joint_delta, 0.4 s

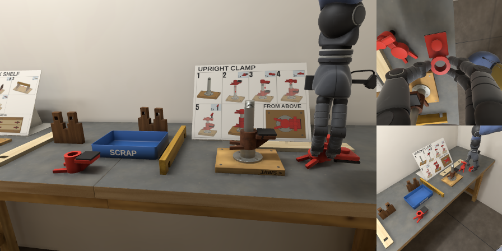R joints 109 40 -126 93 -66 14 -45, 827 -335 105, -1 1 -100, -100 -9 1, 34, tips 0 -28 176, 15 29 178, -15 27 177. Torso joints 748. Base. Camera 241 -303 311, 85 45 -29, 46 -89 -3

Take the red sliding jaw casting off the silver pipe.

R439509529486508456487485t500529487i500476492m500478493 T501 B500500500
